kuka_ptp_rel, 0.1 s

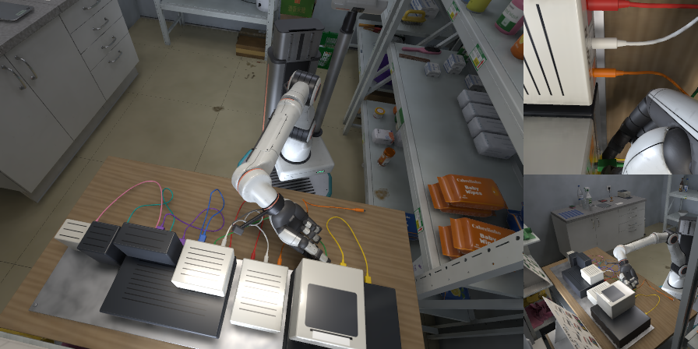R joints 38 19 78 24 97 79, 705 -190 110, 83 56 -3, -18 22 -96, 0, tips 14 58 174, 22 83 178, 9 64 89, -14 61 79, -31 59 72. Torso joints 175. Base. Camera 854 -434 810, -54 18 -82, 24 97 5

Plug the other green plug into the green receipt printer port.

PTP_REL {A1 -0.15, A2 0.42, A3 -1.18, A4 -1.28, A5 1.22, A6 1.52}
SET_index({index_x 0.8, index_y -0.8, index_z -1.4})
